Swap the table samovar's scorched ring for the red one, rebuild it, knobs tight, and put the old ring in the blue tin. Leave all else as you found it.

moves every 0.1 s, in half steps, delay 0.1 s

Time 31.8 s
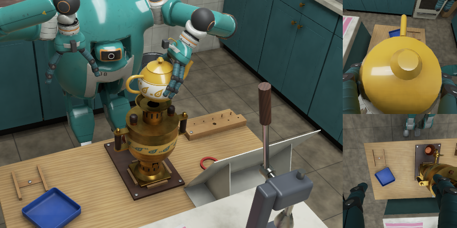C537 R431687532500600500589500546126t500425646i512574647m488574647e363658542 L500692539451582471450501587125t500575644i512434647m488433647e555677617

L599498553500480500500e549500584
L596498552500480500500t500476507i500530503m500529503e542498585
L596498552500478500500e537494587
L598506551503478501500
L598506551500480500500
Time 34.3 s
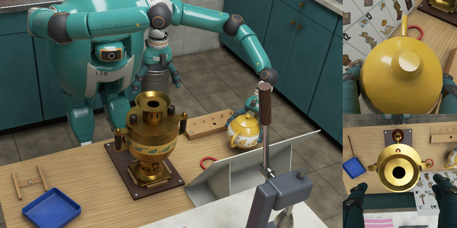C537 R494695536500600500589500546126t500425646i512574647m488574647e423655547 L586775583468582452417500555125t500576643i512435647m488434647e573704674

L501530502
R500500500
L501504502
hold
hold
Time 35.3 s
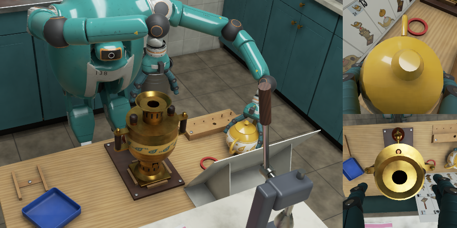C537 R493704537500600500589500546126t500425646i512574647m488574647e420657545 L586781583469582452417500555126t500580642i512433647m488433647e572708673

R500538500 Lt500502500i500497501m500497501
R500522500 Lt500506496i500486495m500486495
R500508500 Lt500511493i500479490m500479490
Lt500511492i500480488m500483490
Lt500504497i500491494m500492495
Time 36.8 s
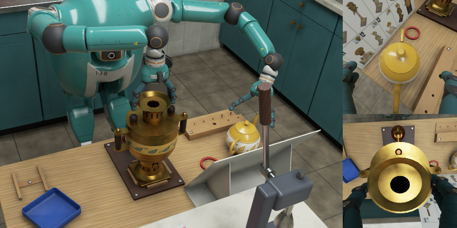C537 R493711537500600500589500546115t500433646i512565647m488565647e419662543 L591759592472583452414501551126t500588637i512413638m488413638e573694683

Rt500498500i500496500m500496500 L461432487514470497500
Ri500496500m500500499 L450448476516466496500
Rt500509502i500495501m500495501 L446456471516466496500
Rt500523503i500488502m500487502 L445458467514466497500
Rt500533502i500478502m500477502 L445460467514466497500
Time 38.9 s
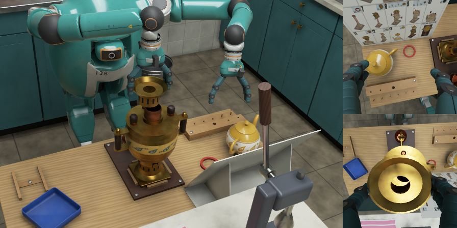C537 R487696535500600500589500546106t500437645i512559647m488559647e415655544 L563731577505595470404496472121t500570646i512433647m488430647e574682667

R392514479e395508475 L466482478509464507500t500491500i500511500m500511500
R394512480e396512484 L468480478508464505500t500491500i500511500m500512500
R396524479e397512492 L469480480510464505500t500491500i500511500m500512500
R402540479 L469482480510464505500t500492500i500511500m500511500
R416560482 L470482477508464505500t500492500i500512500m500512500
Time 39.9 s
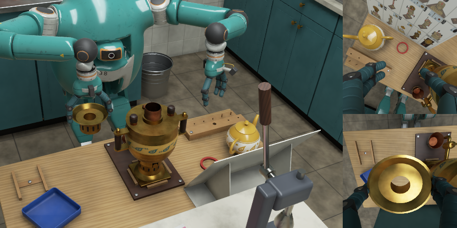C537 R442723526500600500589500546106t500437645i512559647m488559647e368668538 L546721566509599492445498417066t500548646i512466647m488464647e568681637

R474602493e480536499 L471490479506464504500t500490500m500503500e478468465
R475608496e484544497 L473496478506462504500t500500499i500501500m500502500
R482604496e490544497 L472494476506464504500t500493499i500507499m500508499
R486606497e499546496 L471498479506464504500t500496500i500501500m500501500e477480468
R490606497e507548495 L471496479506464504500t500495500e478476470
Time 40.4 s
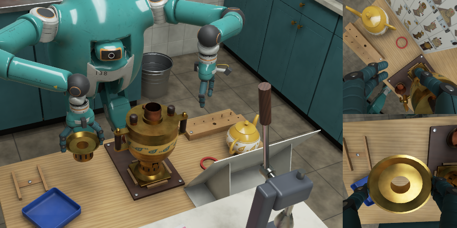C537 R436752525500600500589500546106t500437645i512559647m488559647e363679537 L538719560506600500477502403052t500538645i512469647m488469647e562676627

R496604500e511550494 L471496481506464504500t500498500i500500499m500499500
R498584501e513542495 L473502480506464504500t500498500i500498500m500498500
R502558499 L473500480503462503500i500499500m500499500
R500540500 L473500480503462503500
R501528502 L471502479506464504500
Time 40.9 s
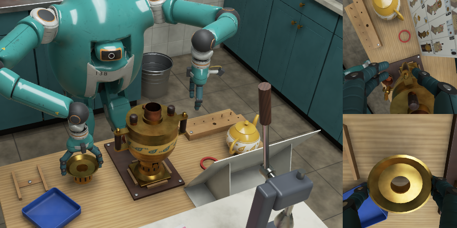C537 R435777524500600500589500546106t500437645i512559647m488559647e366690536 L530719554501600507512506401045t500532646i512470646m488470647e556673619

R500512500 L473502478506464504500
R500504500 L473502480503466503500
L480502486503474503500
L486502490503480501500
L493500494
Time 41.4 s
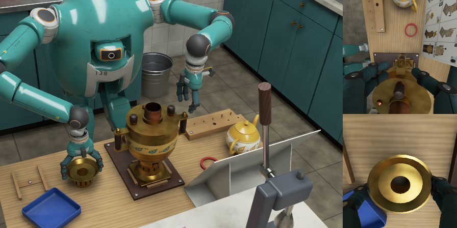C537 R435781525501600500589499546105t500437645i512559647m488559647e366693536 L523719549495599510542511410045t500532646i512470647m488470647e550674612

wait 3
Rt500515502i500488502m500488502
R500500500t500501500i500500501m500500501
Rt500499500i500501500m500501500
Rt500498500i500502500m500502500
Rt500497500i500503500m500503500
Rt500494500i500507500m500508500
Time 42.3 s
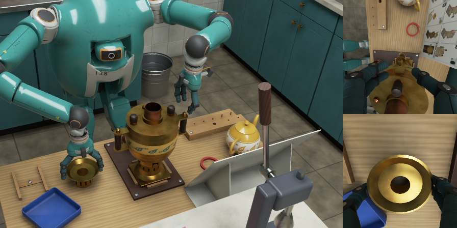C537 R435781525501600500589499546112t500433645i512562647m488563646e366693536 L522720549495599511545512412045t500532646i512470647m488470647e549674611

Rt500495502i500509501m500509501
R500496500t500495501i500508500m500508500
R500478500t500497501
R500458500
R500450500
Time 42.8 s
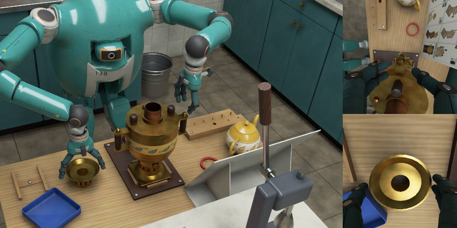C537 R435777525501600500589499546126t500426646i512573647m488573647e366692536 L522719549495599511545512412045t500532646i512470647m488470647e549674611

R500456500
R498474501
hold
R500500500
hold
R502498499t500504500i500496500m500496500
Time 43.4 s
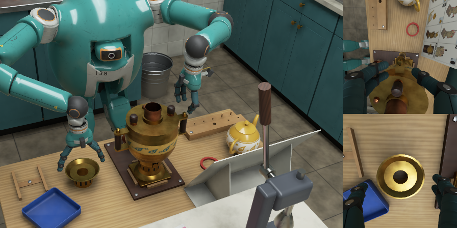C537 R434770525500600500589499546126t500426646i512573647m488573647e364687536 L522720549495599511545512412045t500532646i512470647m488470647e549673611

R502482499500492500500t500512500i500488500m500488500
R504464499500480500500
R506446498500470500500t500510499i500490499m500489499
R506436498501466502500t500507499i500490499m500489499e501464502
R505430496500464500500t500506500i500489500m500489500
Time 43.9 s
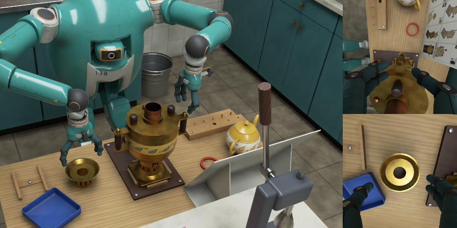C537 R435761524500600500580499560104t500439646i512559647m488559647e364684537 L522719549495599511545512412045t500532646i512470647m488470647e549673611

R505428496500462500500t500505500i500488500m500488500
R506432498501462502500t500506500i500487500m500487500 L500502500
R506430498501462502500t500508500i500488500m500488500
R507430497500462500500t500509500i500488500m500488500
R507432497500464500500t500509500i500488500m500488500
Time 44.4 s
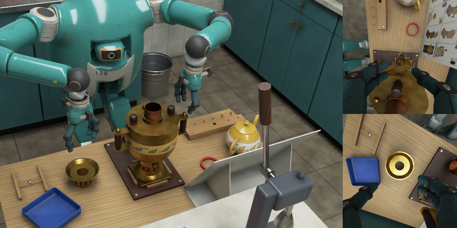C537 R437742523500600500554500584077t500448646i512542647m488542646e364676537 L522720549495599511545512412045t500532646i512470647m488470647e549673611

R509436496500464500500t500509500i500494500m500495500
R514440497500464500500t500509500i500495500m500495500e515474501
R520448497501462502500t500509500i500496500m500496500
R525456497503462501500t500511500
R532466499504462500500t500506499i500494499m500494499
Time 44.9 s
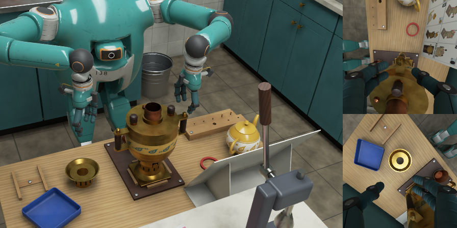C537 R441725522499600501521499598054t500461646i512532647m488532647e367669538 L522719549495599511545512412045t500532646i512470647m488470647e549673611

R537470497504464500500t500502500i500499500m500499500
R542478497504464500500t500505499i500496499m500496499
R546482498504462500500t500513497i500492498m500492498
R551488498505462502500t500502500i500499500m500499500
R555494499507464502500i500503501m500503501
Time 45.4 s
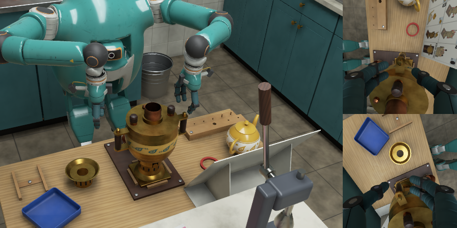C537 R452719522498600505486495599035t500473644i512525645m488525645e379669535 L522720549495599511545512412045t500532646i512470647m488470647e549673611

R559500497506464500500e568498498
R555502499504466500500i500504501m500504501e565500501
R545500500504472500500e556502502
R532500499504480500500
R516500498502490499500
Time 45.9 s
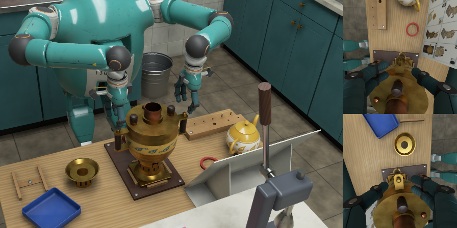C537 R466718522495599510457488590045t500468645i512530647m488530647e396669535 L522720549495599511545512412045t500532646i512470647m488470647e549673611

hold
R500500500
hold
R500504500t500504500i500495500m500496500 L500504500t500496500i500504500m500504500
R501522502t500505500m500495500 L501522502501500502500t500495500i500505500m500505500
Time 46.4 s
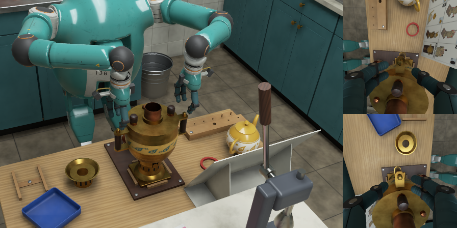C537 R467718521495599511455488588045t500468645i512530647m488530647e398669535 L522720549495599511545512412045t500532646i512470647m488470647e549673611

R501544504i500495500m500495500 L499544503t500495500m500505500
R501558504t500505500i500495500m500495500 L499556503t500495500i500505500m500505500
R500556504500498500500t500502500i500498500m500498500 L497556503t500496499i500502499m500503499
R500552504t500510497i500491498m500492498 L499550503t500488497i500509498m500509498
R499544503t500503499i500497499m500497499 L499542503t500496499i500503499m500503499
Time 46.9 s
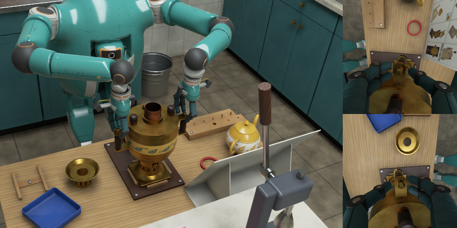C537 R467731522494599511454488588032t500475645i512524647m488524647e397675534 L522732549494599511545512412031t500525645i512476646m488477646e551679612

R500526500t500510497i500492498m500492498 L498526501t500490497i500508498m500508498
Rt500497502i500503501m500502501 Lt500505501i500498501m500498501
Lt500505502
Li500496502
Rt500502501i500497501m500497501 Lt500498501i500502501m500502501
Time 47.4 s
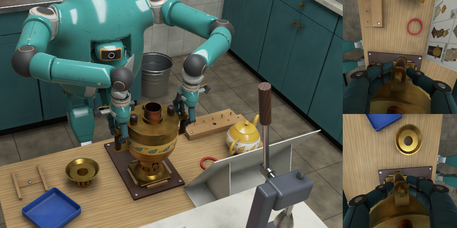C537 R467736523495599510454488588026t500478645i512521646m488521646e397678534 L521736550494599511545512412026t500522645i512479646m488479646e551682612

R501500502t500505500i500495500 L503498501i500504500m500504500
R501500504m500495500 L503498503t500495500i500505500
Rt500505500i500494500m500494500 L503498503t500495500i500505500m500505500
Rt500505500i500495500m500494500 Lt500496500i500505500m500505500
Rt500501500i500498500m500494500 Lt500495500i500505500
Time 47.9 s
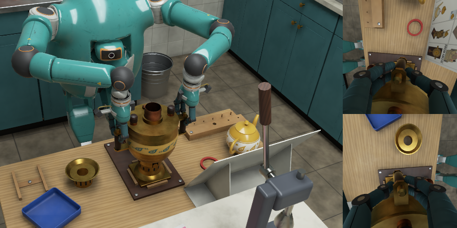C537 R467736523495599510454488588017t500482646i512517647m488516647e397678534 L522736550494599511545512412017t500518645i512483647m488483646e552682613

Ri500500499m500494499 Lt500501500i500505500m500502500
Rt500502499i500497499m500499499 Lt500495498i500503499m500504499
Rt500513495i500490496m500492496 Lt500485493i500510495m500512495
Rt500523489i500482493m500486493 Lt500475488i500516492m500518492
Rt500529485i500477490m500480491 Lt500480491i500513494m500514494
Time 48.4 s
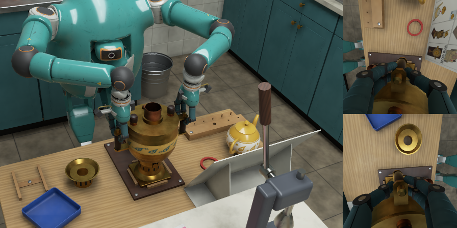C537 R467736523495599510454488588013t500484645i512516647m488512646e397678534 L522736550494599511545512412012t500516645i512487646m488486646e552682613

Rt500527486i500477490 Lm500514494
Rt500525487i500476490 Li500513495m500515494
Lt500481491
R500498500m500483492 Li500514494m500516493
Lt500480490
Li500515494
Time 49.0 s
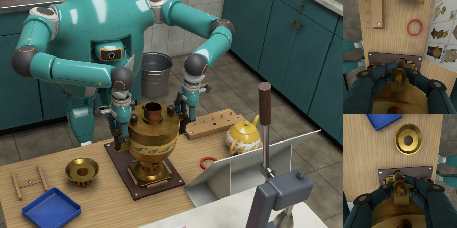C537 R467736523495599510454489588010t500486645i512516647m488510645e397678534 L522736550494599511545512412011t500515645i512487646m488486646e552682613

Lt500479490m500517493
Li500516493
Lt500478489m500518492
R501496502
Lt500477489i500517493
R500496500
Lt500477488i500518492m500519491
Lt500476488m500520491
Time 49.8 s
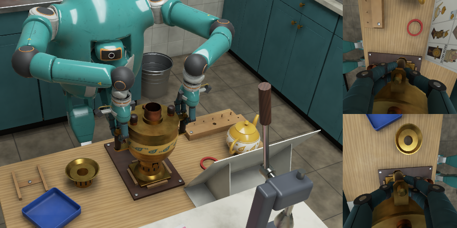C537 R467736523494599510454488588010t500486645i512516647m488510645e397678534 L522736550494599511545512412010t500514645i512487646m488486646e552682613

R500486500 L498488501
R500468500 L498470501
R500438500e504464505 L498440501
R499408503e507448508 L498408501
R500384504 L499386503e487438499
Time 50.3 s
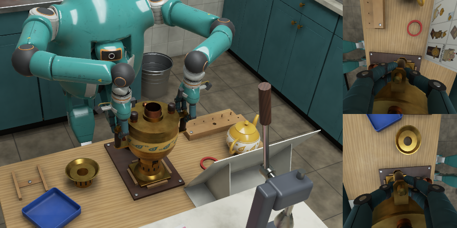C537 R467730523494599510454488588010t500486645i512516647m488511646e397675534 L522731550494599511545512412010t500514645i512488646m488486646e552679613

R499382503 L499382503e481424501
R501384502 L499384503e475414503
R501386502e519434523 L499386503e466406506
R500386504e519416533 L499386503e460408507
R499378503e521410539 L496380501e451412506
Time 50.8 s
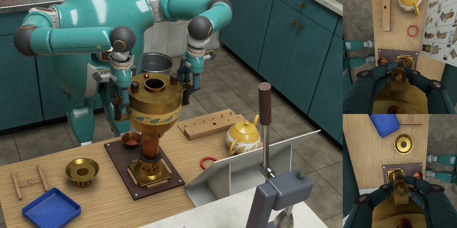C537 R467701523494599510454488588010t500486645i512516647m488511646e401660538 L522702550494599511545513412010t500514645i512488646m488486646e546659613

R499390503e517456523 L497390503e448424503
R499400503e519488512 L498400501e449438500
R503426514e528440541 L503424514e465452509
R512444538e513420553 L510446537e498458535
R518460566e496448536 L516464566e531462565
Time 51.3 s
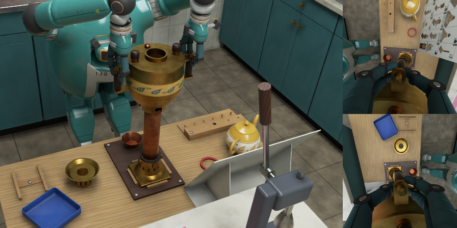C537 R467676524494599511454488588010t500486645i512516647m488511646e407644547 L522676550494599511545513412010t500514645i512488646m488486646e534640615

R521490586e492480512 L521492584e552478581
R524510592e489488506 L523510590e563494588
R525522595e494490507 L524524593e565502593
R525542591i500476488m500482491e498498501 L524542592e561516588
R521562580e500508496 L521564580e554526576
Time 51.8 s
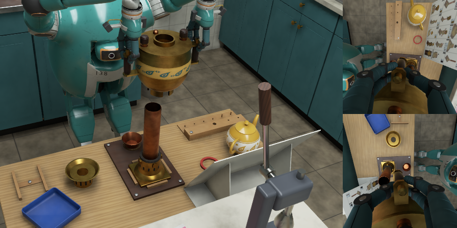C537 R473675545494599509454489588010t500486645i512516647m488511646e405636552 L528676572494599510545512412010t500514645i512488646m488486646e548635636

R516578566e504518488 L518580566e545532564
R515584558 L515584556e539532558
R515586556 L515584556e536536555
R515584558 L515584558
R515586558 L516588560
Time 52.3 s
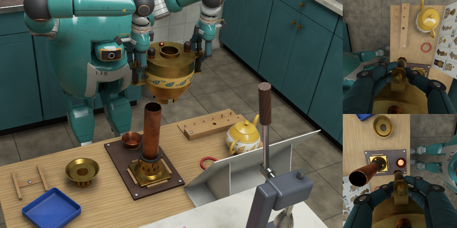C537 R478697564494599509454489588010t500486645i512515647m488511646e407640549 L533698590494599511545512412010t500514645i512488646m488486646e561644654

R515584558 L515584556
R513586553e536534493 L513588553
R510590545e537530497 L510592545500498500500
R507594531e535538496 L508594533e506518517
R505598519e531548493 L505598519e508524499
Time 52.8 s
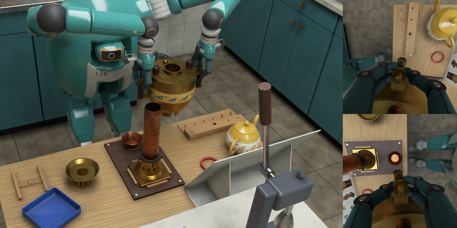C537 R482723579494599509454489588010t500486645i512515647m488511646e417649548 L537724605494599511546512412010t500514645i512488646m488486646e568655667

R502600510e529552491 L502600510e511534483
R499598503e524552491 L500598504e511532472
R500576500e517542494 L500576500e505522473
R500550500e511530496 L500550500e502516478
R498530501e507520497 L498530501e503512484
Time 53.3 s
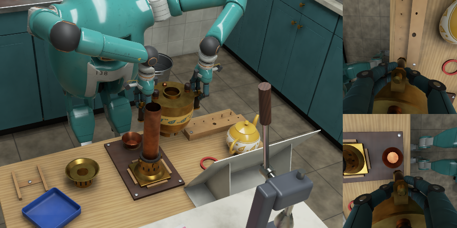C537 R483751581494599510454488588010t500486645i512515646m488511646e425662546 L538751608494599511546513412010t500514645i512488646m488486646e570662663

R498520501e506514498 L498522501e504508488
R498512501e504512499 L498514501
R500502500502502499500e500504500
R500500500e500504500 L501502502
Re502502499
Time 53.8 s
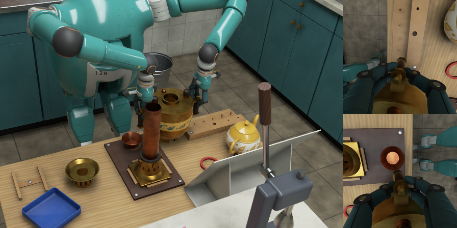C537 R483757581494599510454489588010t500486645i512515646m488510646e426666545 L538757608494599510546512412010t500514645i512488646m488486646e570664660

hold
R500504500t500513495i500487496m500491497 L501506502t500487494i500510496m500511495
Rt500501500i500499500m500500501 Lt500501500i500501500m500501500
Rt500498500i500501500m500502500 L501504502t500502500i500499500m500499500
Rt500497500i500502500m500503500 Lt500503500i500497500m500497500
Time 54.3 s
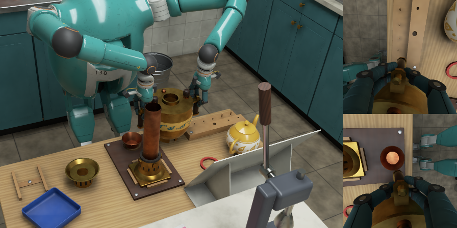C537 R483757581495599510455489588011t500485645i512516647m488510646e426666545 L538757608494599510546512412011t500515645i512487646m488486646e570664660

R500500500t500497499i500503499m500504499 Lt500503500i500496500m500496500
Rt500492500i500507500m500511500 Lt500507500i500491500m500492500
Rt500483500i500516499m500519500 Lt500516500i500482500m500483500
Rt500477501i500522500m500525501 Lt500523500i500476500m500478500
R499486498t500477501i500523500m500525501 L501484497t500527500i500473500m500474500
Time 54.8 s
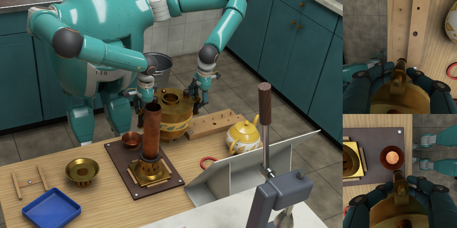C537 R483757581495599511455488588029t500476645i512524647m488520646e426666545 L538758608494599511546512412029t500524645i512478646m488477646e570664660

R501460497t500484500i500515500m500518500 L503458497t500522500i500477500m500477500
R502436495i500508500e487460505 L502434495t500514500
R502422493500498500500e483454506 L500420494
R505416485500492500500e481460505 L506420483499500498500
R507416474497482499500e478464504 L516424462497496497500
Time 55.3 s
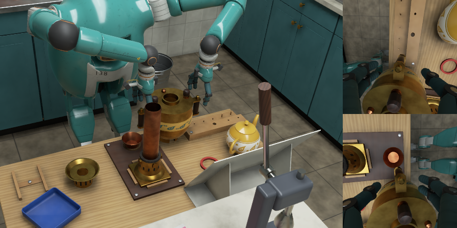C537 R483745580494599511454488588075t500453645i512545647m488545647e423659545 L538746607494599511546512412087t500552646i512449647m488449647e570661664

R508426465497472497500e482474503 L523440440492492496500i500499500
R509436460496468495500e483482500 L528460421489490493500
R509438460496466495500e486480503 L521482407488492492500
R507442461494464496500 L499502400491494493500
R509440460494464496500 L474516403494496496500
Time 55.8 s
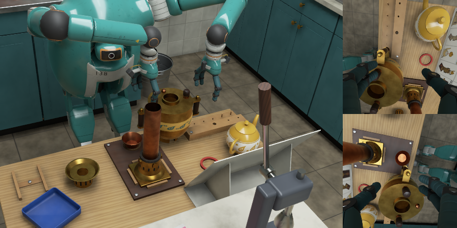C537 R486726571496600507433492574076t500453645i512546647m488546646e418652546 L544732590498600503552504414088t500553646i512448647m488448647e567656656

R509442460496466495500 L454532412e473502405
R508442459496466495500 L446540418
R509444456494464496500 L445540420
R514454441495466498500 L450536429
R520468422497470499500e510504503 L462526444
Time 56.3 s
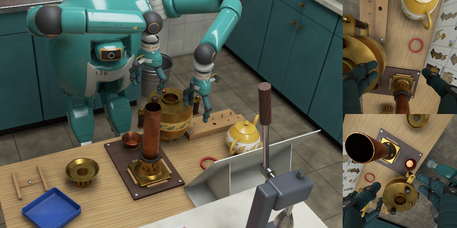C537 R488710560499600501412498548076t500453645i512546647m488546646e415649546 L533740565500600501553501415088t500553646i512448647m488448647e559659630

R520484418499476498500 L476516464
R519496425497484499500 L488508485
R514510441497492499500
R510516458 L501498502498500501500
R507528474
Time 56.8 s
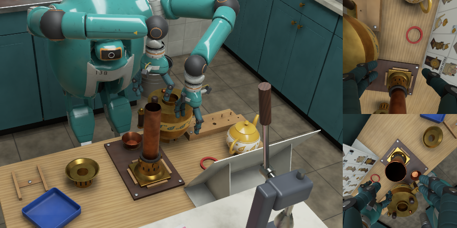C537 R493706540500600500405500531076t500453645i512546647m488546646e418653546 L527745557500600501553501415088t500553646i512448647m488448647e554662621

R504542488500500500500e504516494
R501550497
R500548500 L500500500
R500534500
R499518503
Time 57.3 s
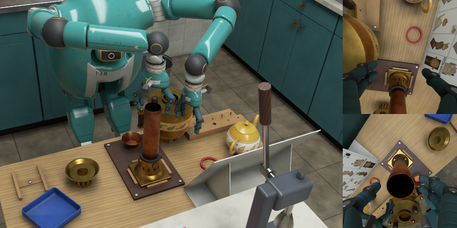C537 R494717536500600500405500530076t500453645i512546647m488546646e419658544 L527744557500600500553500415088t500553646i512448647m488448647e555662622

hold
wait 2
Rt500505500i500495500m500495500
hold
Rt500505500m500495500
Rt500505500i500495500m500495500
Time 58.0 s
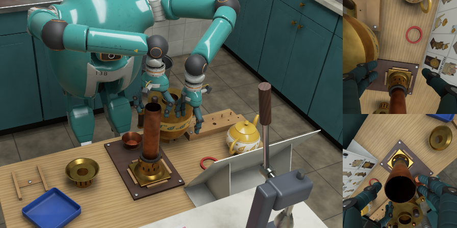C537 R494719537500600500405500530070t500456645i512543647m488543646e419659544 L527744557500600500553500415088t500553646i512448647m488448647e555662622

Rt500505500i500495500m500495500
Rt500505500i500495500m500495500
Rt500505500i500495500m500495500
Rt500505500i500495500m500495500
Rt500505500i500495500m500495500
Rt500505500i500495500m500495500
Rt500501500i500499500m500495500
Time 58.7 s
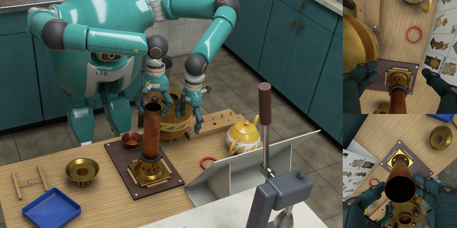C537 R494719537500600500405500530051t500466645i512534647m488533647e419659544 L527744557500600500553500415088t500553646i512448647m488448647e555662622

Rt500501500i500499500m500499500
Rt500512497i500491498m500492498
Rt500523494i500483496m500485497
Rt500530490i500477494m500478494
Rt500528490
Rt500528490i500476494m500477494
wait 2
R500478500
R499456498
R497438497e496468512
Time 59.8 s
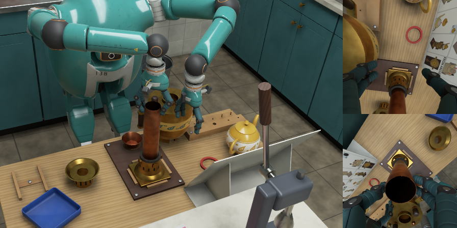C537 R494716537500600500405500530046t500469645i512533647m488531646e419659544 L527745557500600500553500415088t500553646i512448647m488448647e555662622

R487436494
R463452475
R438474459 L497502499500498500500
R424484450e431492481 L485506489500490500500
R421484448e430490485 L469510480500480500500
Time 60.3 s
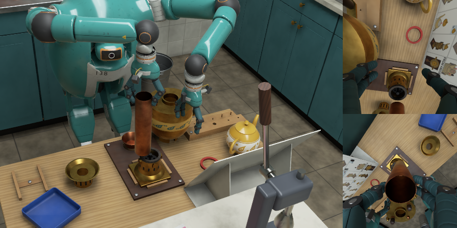C537 R484705530500600500405500530046t500469645i512533647m488531646e412653543 L527745557500600500555500416088t500553646i512448647m488448647e555662621

R424484450e434494488 L453516473500472500500
R427488455 L444522465500466500500
R443488462 L441522462501464502500
R460488472e478564474 L441520462501464502500
R478494487e489564476 L442522464500464500500
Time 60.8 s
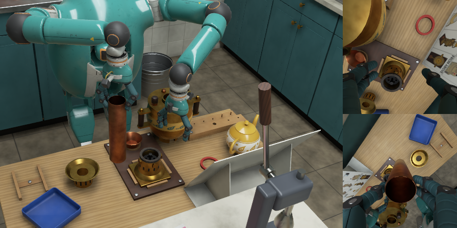C537 R466701518500600500405500530046t500469645i512533647m488531646e395654540 L513750548499600500576501435088t500553646i512448647m488448647e546664611

R492500495 L441522462500464500500
L442528466503464501500
L446520465500466500500
L456538474500472500500
L470550481498482501500
